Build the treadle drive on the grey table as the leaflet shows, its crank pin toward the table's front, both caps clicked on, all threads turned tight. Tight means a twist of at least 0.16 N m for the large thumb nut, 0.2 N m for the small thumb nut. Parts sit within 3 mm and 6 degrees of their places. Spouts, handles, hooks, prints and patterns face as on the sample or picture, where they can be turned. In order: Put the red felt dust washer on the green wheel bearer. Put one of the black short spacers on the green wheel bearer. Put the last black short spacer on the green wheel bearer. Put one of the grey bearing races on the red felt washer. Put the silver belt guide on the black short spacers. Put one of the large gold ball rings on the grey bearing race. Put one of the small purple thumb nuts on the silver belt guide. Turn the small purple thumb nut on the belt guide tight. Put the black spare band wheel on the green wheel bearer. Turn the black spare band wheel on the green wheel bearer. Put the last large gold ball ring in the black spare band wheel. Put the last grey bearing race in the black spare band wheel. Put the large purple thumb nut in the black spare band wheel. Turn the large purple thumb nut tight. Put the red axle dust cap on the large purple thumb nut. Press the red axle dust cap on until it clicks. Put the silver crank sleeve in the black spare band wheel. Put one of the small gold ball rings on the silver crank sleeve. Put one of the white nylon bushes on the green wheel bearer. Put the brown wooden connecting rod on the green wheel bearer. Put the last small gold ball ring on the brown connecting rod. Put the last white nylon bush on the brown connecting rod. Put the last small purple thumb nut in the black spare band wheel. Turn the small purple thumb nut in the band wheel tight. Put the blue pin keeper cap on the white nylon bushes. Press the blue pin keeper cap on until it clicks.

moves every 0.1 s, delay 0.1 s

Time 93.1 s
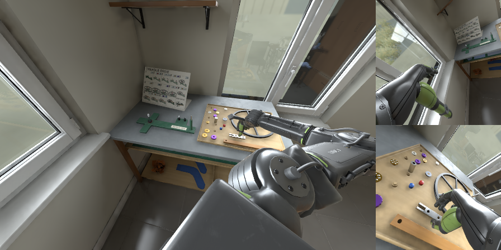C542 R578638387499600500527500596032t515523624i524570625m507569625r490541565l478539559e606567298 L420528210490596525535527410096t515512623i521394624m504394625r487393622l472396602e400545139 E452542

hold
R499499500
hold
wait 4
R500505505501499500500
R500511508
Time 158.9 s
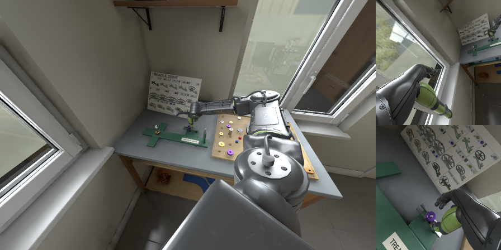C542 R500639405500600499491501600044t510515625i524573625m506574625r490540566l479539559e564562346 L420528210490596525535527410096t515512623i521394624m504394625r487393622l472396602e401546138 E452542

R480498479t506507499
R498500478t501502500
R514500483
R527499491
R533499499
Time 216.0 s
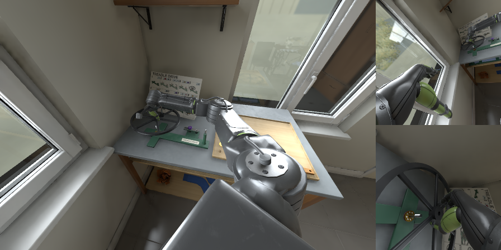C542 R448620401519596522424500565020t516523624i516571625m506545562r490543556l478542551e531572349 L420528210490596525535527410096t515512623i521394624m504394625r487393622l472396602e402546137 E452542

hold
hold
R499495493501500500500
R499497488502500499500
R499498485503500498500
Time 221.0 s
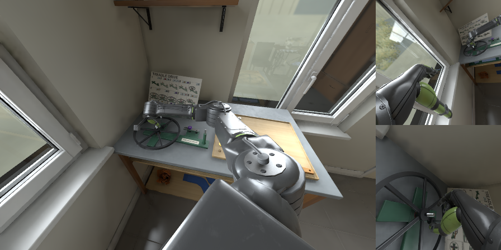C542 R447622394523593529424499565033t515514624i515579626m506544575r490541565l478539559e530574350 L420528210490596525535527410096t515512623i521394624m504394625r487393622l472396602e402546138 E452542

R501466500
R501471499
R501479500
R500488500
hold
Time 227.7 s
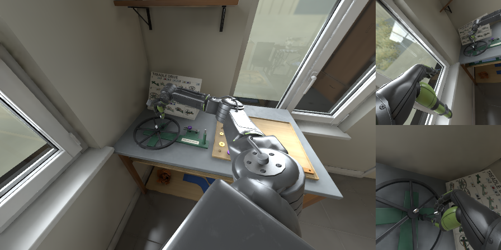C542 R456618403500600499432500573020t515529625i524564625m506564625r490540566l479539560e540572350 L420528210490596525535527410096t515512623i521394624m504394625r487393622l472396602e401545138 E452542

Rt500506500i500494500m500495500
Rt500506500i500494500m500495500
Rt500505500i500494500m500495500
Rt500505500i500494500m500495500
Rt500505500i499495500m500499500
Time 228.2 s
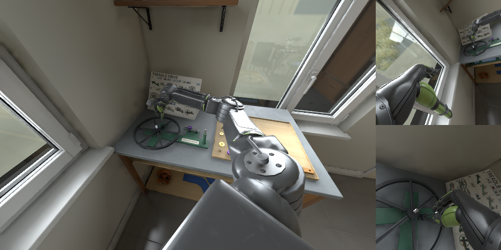C542 R456618403500600499432500573002t515539625i524554626m507556626r490540566l479539560e540572350 L420528210490596525535527410096t515512623i521394624m504394625r487393622l472396602e401545138 E452542

Rt500504499i499498499m500498499l500500499
Rt500504498r500500497l500500498
Rt500506498i500497499m499494498l500500497
Rr500500497
R500499500r500501498l501501498
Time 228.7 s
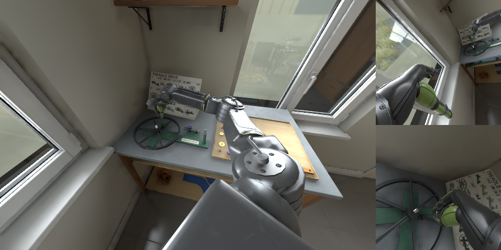C542 R456618403500600499432501573000t515540624i524551625m506555626r490540563l478539557e540572350 L420528210490596525535527410096t515512623i521394624m504394625r487393622l472396602e401545138 E452542

R495498503r500501498
R489498505
R485498505
R483499504t501507498r500500499l500500499
R481499502t501508498
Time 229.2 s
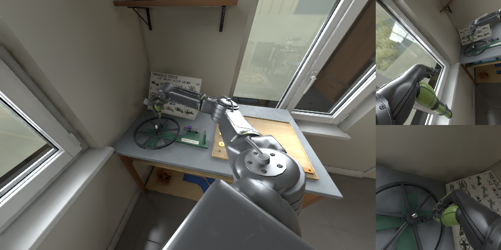C542 R450618406500600499432501573000t514539625i524549625m506553625r490541561l479540556e533572350 L420528210490596525535527410096t515512623i521394624m504394625r487393622l472396602e401545138 E452542

R481499499r500501498l500500498
R482499496
R483499494
R484499491t502507498i499499499m500497499
R485498489
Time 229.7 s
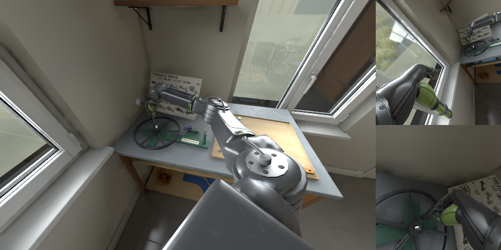C542 R442618404500600499432501573000t514543624i524548625m506551624r490542559l479540554e525573350 L420528210490596525535527410096t515512623i521394624m504394625r487393622l472396602e401545138 E452542

R488498488
R490498487
R492498485
R494498484
R496498483500499501500
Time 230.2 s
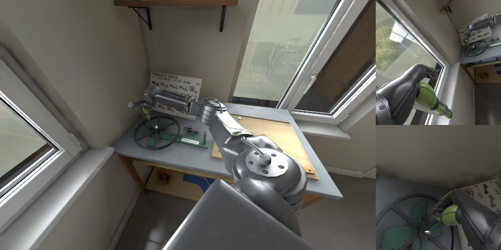C542 R437618397500600500432501573000t513543624i523548624m506551624r490542559l479540554e524574349 L420528210490596525535527410096t515512623i521394624m504394625r487393622l472396602e401545138 E452542

R497499481
R499499482
R502499484
R503498488
R502499492
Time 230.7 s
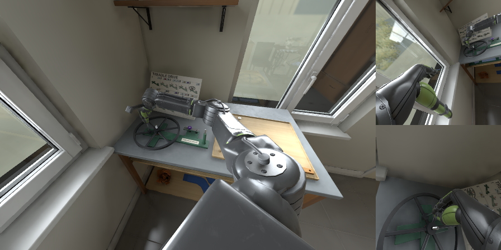C542 R437618389500600500432500573000t513544624i523548624m506551625r490542559l479540554e528575350 L420528210490596525535527410096t515512623i521394624m504394625r487393622l472396602e401545138 E452542

R501499495
hold
hold
hold
hold
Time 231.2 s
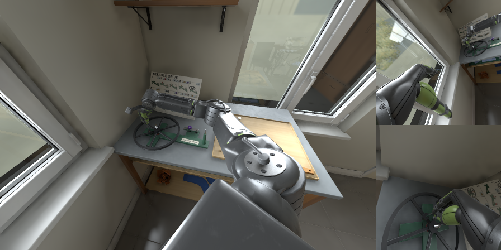C542 R438618388500600500432500573000t513544624i523548624m506551625r490542559l479540554e529575349 L420528210490596525535527410096t515512623i521394624m504394625r487393622l472396602e401545138 E452542

Rt502502499i500501500m500500499
Rt502495500i501507501m501505500r499500502l500500502
Rt502487501i502512502m501511501r500499505
Rt502484501i501515501m501513501r500500504l500499505
Ri500514501m500512501r500500503
Rt500494500i500511500m500511501r500500502
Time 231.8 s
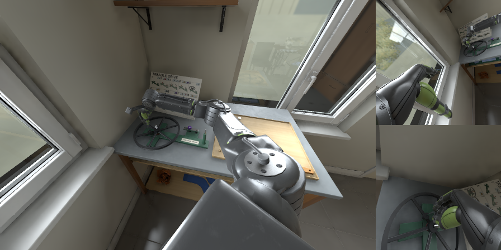C542 R438618388500600500432500573013t515532625i524560625m506560625r490541564l479540557e528575349 L420528210490596525535527410096t515512623i521394624m504394625r487393622l472396602e401545138 E452542

Ri499508500m501509501
Ri500501500m501503500l500500501
Ri500497500m500498500r500499501
Ri500496500m500496500
R502496500e501496501
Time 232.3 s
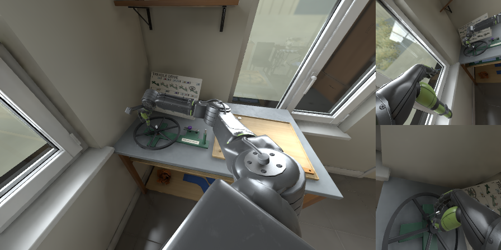C542 R437618388500600499431500573024t515528624i524567626m507568625r490541566l478539560e529575350 L420528210490596525535527410096t515512623i521394624m504394625r487393622l472396602e402545138 E452542

R502490500e501493502
R501484500500501500500
R500481499500503500500
R500480499500504500500
R501484499500504500500
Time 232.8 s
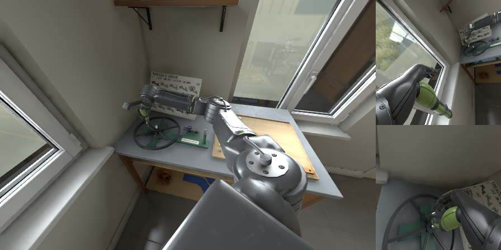C542 R437610388500600500434500575022t515528624i524565625m507566625r490540566l478539560e528571350 L420528210490596525535527410096t515512623i521394624m504394625r487393622l472396602e401545138 E452542

R501490499
hold
hold
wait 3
Rt500496501i500506502m499496497
Rt500484502i498519503m498484486
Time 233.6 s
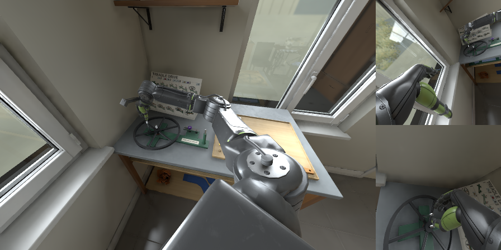C542 R437608388500600499436500577023t515528624i524566625m507565625r490540566l478539560e528570351 L420528210490596525535527410096t515512623i521394624m504394625r487393622l472396602e401545138 E452542

Rt500470501i496531501m499477466
Rt500466498i492532497m500482460
Rt500474496i494522495m501493468
Ri495510497m501499484
Ri498505498m501500494
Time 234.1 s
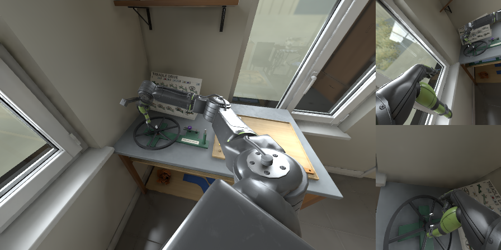C542 R437608388500600499436500577066t515492624i517602625m506542581r490540566l478539560e528570351 L420528210490596525535527410096t515512623i521394624m504394625r487393622l472396602e401545138 E452542

R501498500m500501496
Rt500499500m500501496
R505499499501501500500t500515502i500485502m500501497
R513499497501502500500t500518498i500482499
R525499495500504500500t500516497i500484497
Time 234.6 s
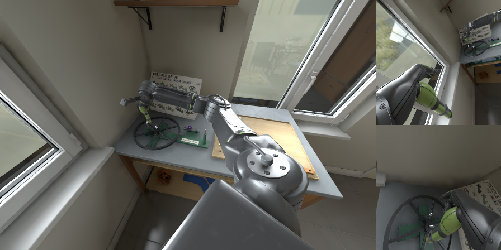C542 R438608388500600500436500577068t515490623i515603624m506543575r490540566l478539560e528570351 L420528210490596525535527410096t515512623i521394624m504394625r487393622l472396602e402545138 E452542

R537498494500506500500t500511491i500488486
R545499492500507500500t501511485i501489484
R550499491499507500500t500505491i500494489
R553499491499508500500t500504491i500497494
R553498491500508500500t500502498i500499500e549485489
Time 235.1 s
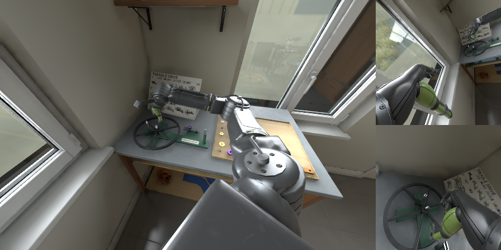C542 R461608384500600500446500584032t516514610i516578609m506543574r490540566l478539560e553568348 L420528210490596525535527410096t515512623i521394624m504394625r487393622l472396602e401545138 E452542

R552499490500508500500t500508498i501494499m500500498r500500498l501500498
R552499490499508500500t500503499i500498499m500500499r499500500l501500500
R553499491499508499500t500501498i500501499m500500501
R552498491500508499500m500500501r500500501l500500501
R552499491500508500500
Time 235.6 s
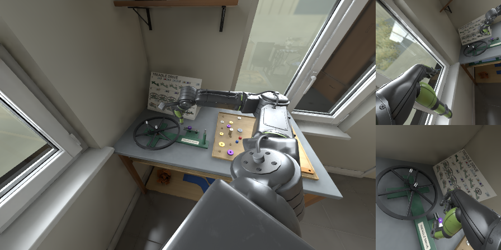C542 R487608380500600500459499591026t516518607i516575607m506543573r490540565l479539559e573560341 L420528210490596525535527410096t515512623i521394624m504394625r487393622l472396602e401546138 E452542

R552499491500508500500t500499500
R552499491499509500500
R551500491499511500500e527475467
R550503492500513499500
R548507492500513500500
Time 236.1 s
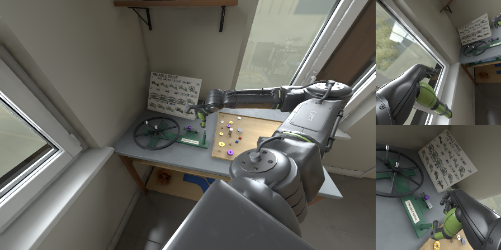C542 R516608375500600500476500597028t516517607i516577607m506543574r490540566l479539560e593544324 L420528210490596525535527410096t515512623i521394624m504394625r487393622l472396602e401546138 E452542

R546515492500510500500
R543524493
R537533494
R529541495
R520545497
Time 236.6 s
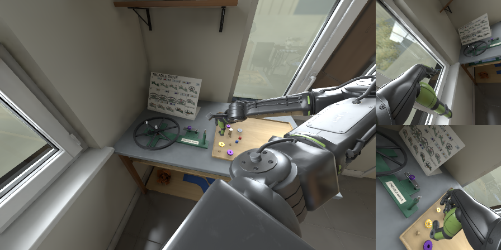C542 R542622371499600501490499600028t516517607i516577607m506543574r490540566l479539560e600535310 L420528210490596525535527410096t515512623i521394624m504394625r487393622l472396602e401546138 E452542

R511544499500500499500
R504537500
R501527500
R500516500
hold
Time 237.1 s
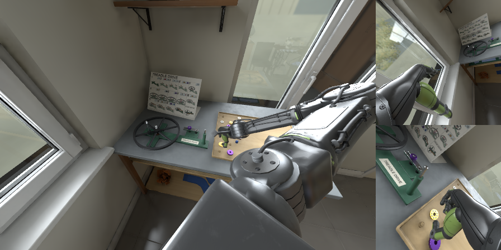C542 R547641370500600501490499600028t516517607i516577607m506543574r490540566l479539560e599542315 L420528210490596525535527410096t515512623i521394624m504394625r487393622l472396602e401546138 E452542

hold
R499499500
hold
Re503502497
Re505507494
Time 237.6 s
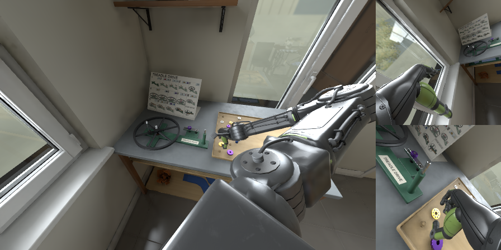C542 R547643370500600501490499600028t516517607i516577607m506543574r490540566l479539560e598543316 L420528210490596525535527410096t515512623i521394624m504394625r487393622l472396602e401546138 E452542

Re506511492
Re507511491
Re506510492
Re506513491
Re506513491
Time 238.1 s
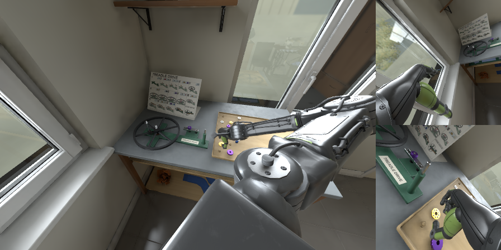C542 R547642370500600501490499600028t516517607i516577607m506543574r490540566l479539560e602549311 L420528210490596525535527410096t515512623i521394624m504394625r487393622l472396602e401545138 E452542

R499500499e507514490
Re504511493
hold
hold
hold
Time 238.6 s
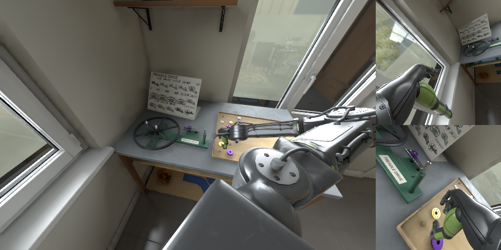C542 R547642370500600501490499600028t516517607i516577607m506543574r490540566l479539560e604554308 L420528210490596525535527410096t515512623i521394624m504394625r487393622l472396602e401546138 E452542

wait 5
R498500501
hold
hold
hold
R503506505499500500500
R507513510
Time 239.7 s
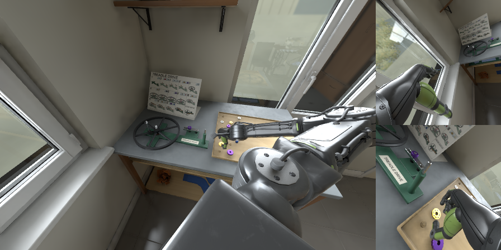C542 R547643370500600501490499600028t516517607i516577607m506543574r490540566l479539560e603554309 L420528210490596525535527410096t515512623i521394624m504394625r487393622l472396602e401546138 E452542

R507518509
R504520506500499500500
R502517503
R500511501
R499505500
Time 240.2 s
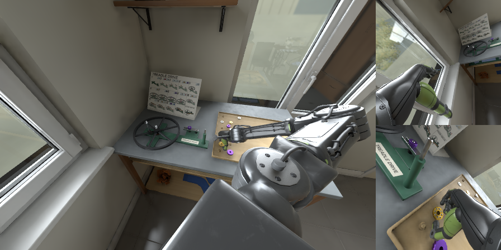C542 R550652374500600500489500599028t516517607i516577607m506543574r490540566l479539560e601556314 L420528210490596525535527410096t515512623i521394624m504394625r487393622l472396602e401546138 E452542

hold
hold
hold
Rt501505500i500495501
R499501499e498497504
hold
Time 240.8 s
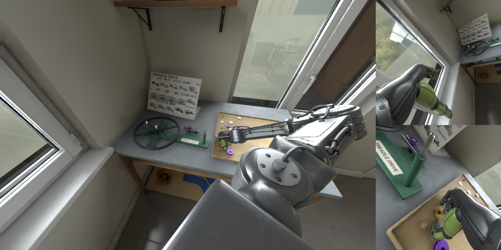C542 R550653374500600500490500599024t516520606i516574607m506543574r490540566l479539560e600555315 L420528210490596525535527410096t515512623i521394624m504394625r487393622l472396602e401546139 E452542

Ri501495500
Rt501501500
Rt501501500i501495501
R499501499i500496501
Ri499500500
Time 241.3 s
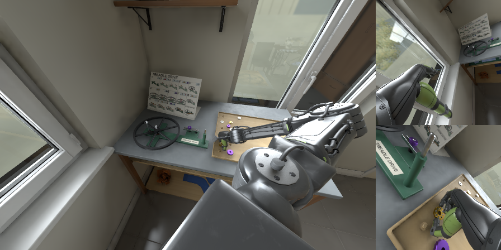C542 R549653374500600500490500599019t517523606i517569607m506543574r490540566l479539560e600555315 L420528210490596525535527410096t515512623i521394624m504394625r487393622l472396602e401546138 E452542

Rt500502499i500499499m500500499r500500499l500500499
Rt500503499i501498499m500500497r500500497l500500497
Rl501500497
Rt500503500i501496500m500500497r500500497
Ri500496500m500500497r500500497l501501498
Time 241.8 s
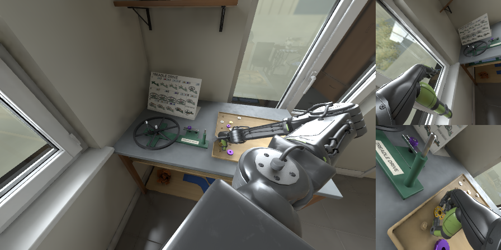C542 R549653374500600500489500599018t517524606i518569607m506543571r490540563l479539557e600555315 L420528210490596525535527410096t515512623i521394624m504394625r487393622l472396602e401546139 E452542

Rm500500497l500500498
hold
R500497500t500503499i500496499m500500497r500501497l500500498
R500492500
R499481500m500500497
